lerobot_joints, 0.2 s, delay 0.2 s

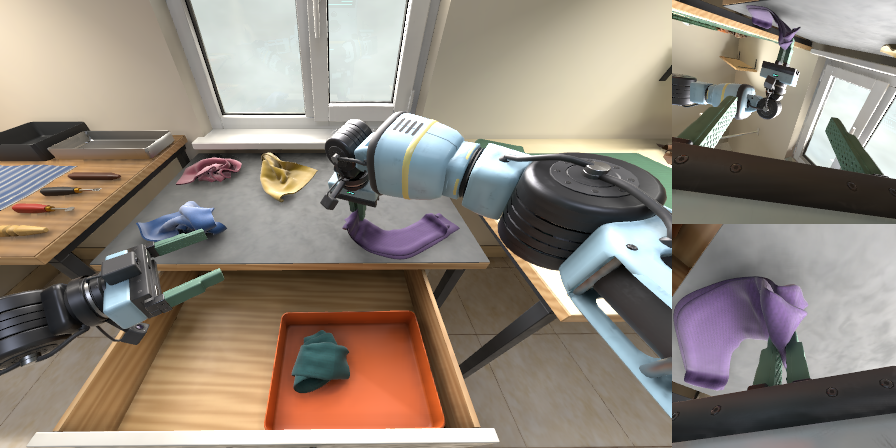R joints 130 3 -100 54 -96 85 -102, 683 -60 232, 19 -17 -97, 45 89 -6, 7. L joints 85 86 -71 131 -137 -13 -150, 480 218 316, 59 -80 -6, 80 59 -2, 101. Torso joints 257. Base. Head 0 43. Camera 241 0 610, 73 0 -68, 0 -100 0
{"right_j1.pos": 129.9, "right_j2.pos": 3.1, "right_j3.pos": -99.8, "right_j4.pos": 53.6, "right_j5.pos": -96.0, "right_j6.pos": 84.8, "right_j7.pos": -102.3, "right_grip.pos": 6, "left_j1.pos": 85.1, "left_j2.pos": 85.9, "left_j3.pos": -71.1, "left_j4.pos": 131.3, "left_j5.pos": -137.0, "left_j6.pos": -13.0, "left_j7.pos": -149.8, "left_grip.pos": 92, "t1.pos": 257.3, "forward.pos": 0.0, "left.pos": 0.0, "turn_left.pos": 0.0, "pan.pos": -0.1, "tilt.pos": 43.0}

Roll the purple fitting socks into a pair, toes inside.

{"right_j1.pos": 133.5, "right_j2.pos": 7.4, "right_j3.pos": -97.1, "right_j4.pos": 58.3, "right_j5.pos": -92.7, "right_j6.pos": 89.1, "right_j7.pos": -98.2, "right_grip.pos": 4, "left_j1.pos": 85.1, "left_j2.pos": 85.9, "left_j3.pos": -71.1, "left_j4.pos": 131.3, "left_j5.pos": -137.0, "left_j6.pos": -13.0, "left_j7.pos": -149.8, "left_grip.pos": 92, "t1.pos": 257.3, "forward.pos": 0.1, "left.pos": 0.0, "turn_left.pos": 0.0, "pan.pos": 0.0, "tilt.pos": 43.0}
